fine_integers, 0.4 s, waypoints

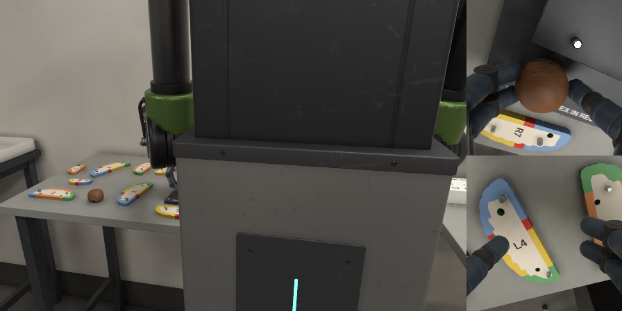R 400 96 69, 0 0 -100, -24 -97 0, 62, tips 0 -40 145, 12 39 146, -12 39 146. L 419 327 46, 0 0 -100, 31 -95 0, 38, tips 0 27 145, 12 -27 146, -12 -28 146. Base. Camera -469 6 452, 93 19 -32, 20 -98 0
39951,9604,6853,31150,-3861,-55,6174,0,-3993,14517,1151,3890,14648,-1152,3890,14648,41948,32685,4619,31003,4953,-19,3789,0,2745,14484,1152,-2738,14617,-1152,-2770,14637,0,0,0

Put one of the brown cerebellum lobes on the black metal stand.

39940,9605,6861,31151,-3860,-54,6215,0,-3973,14527,1151,3917,14649,-1152,3917,14649,41952,32677,3381,31004,4956,-10,2328,0,1592,14170,1151,-1828,14395,-1152,-1740,14363,2,-9,-2
